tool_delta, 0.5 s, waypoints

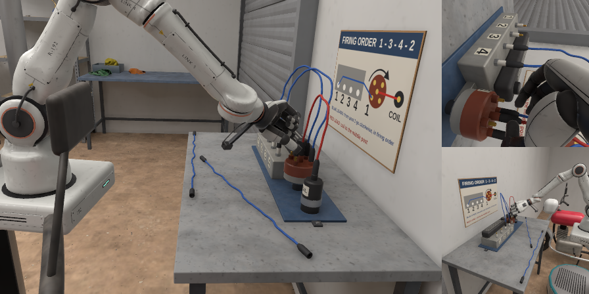R 247 324 963, 82 57 3, 1 -6 100, 14, tips 24 42 154, 25 92 157, 9 62 105, -14 58 93, -30 55 84. Base. Camera 474, 1 33 94, 100 -4 0

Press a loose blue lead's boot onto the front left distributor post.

R537490438493527461500t501500500i500500500m500500500r500499501l500500500 B500500500
